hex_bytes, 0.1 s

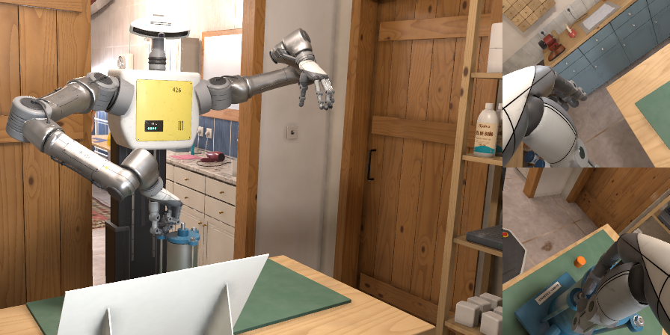R -233 440 1472, -1 100 -1, 59 1 81, 0, tips 18 39 122, 19 62 122, 7 48 69, -11 46 62. L 201 73 1780, 0 100 0, -56 0 83, 104, tips 9 10 133, 25 -112 135, 7 -113 135, -11 -113 131. Base. Camera 626, 1 16 99, 100 -4 0

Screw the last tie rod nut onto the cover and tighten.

8047F3803806806A54FFF8008008008008008008008008008007FD815800800800800800800000800800800800800800800800800800800800800800800
